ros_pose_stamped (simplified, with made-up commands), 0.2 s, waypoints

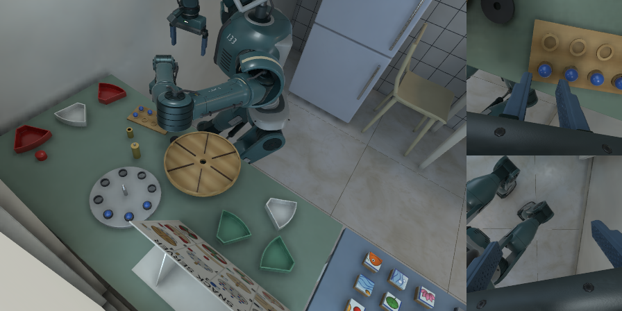R 262 -38 241, 0 2 -100, 90 -44 -1, 110. L 338 126 68, -1 0 -100, 87 -50 0, 31. Base. Camera 266 925 870, -16 -58 -79, -99 8 14
right_pose: {position: {x: 0.2617, y: -0.0377, z: 0.2415}, orientation: {x: -0.850, y: -0.527, z: -0.005, w: 0.007}}
right_gripper: {position: 0.1100}
left_pose: {position: {x: 0.3384, y: 0.1259, z: 0.0677}, orientation: {x: 0.865, y: 0.501, z: -0.003, w: 0.000}}
left_gripper: {position: 0.0306}
base: {forward: 0.0000, left: 0.0000, turn_left: 0.000}

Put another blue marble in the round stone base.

left_pose: {position: {x: 0.3383, y: 0.1259, z: 0.0567}, orientation: {x: 0.866, y: 0.501, z: -0.003, w: 0.001}}
base: {forward: 0.0001, left: -0.0001, turn_left: 0.000}
